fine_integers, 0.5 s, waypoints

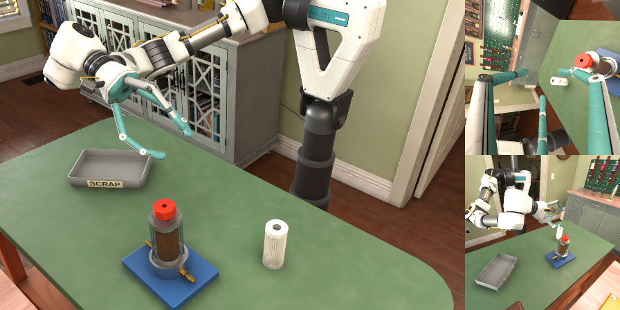R 580 5 313, -15 88 -45, -12 -47 -87, 74, tips 0 -43 200, 37 22 200, -38 22 199. Camera 1010 551 744, -61 -56 -56, -69 73 2
58028,479,31285,-20472,340,2348,7394,0,-4322,19978,3738,2214,19984,-3755,2184,19926

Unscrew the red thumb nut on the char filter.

60398,1692,28681,-25820,1527,-2640,7375,0,-4342,19980,3716,2224,19994,-3815,2126,19994
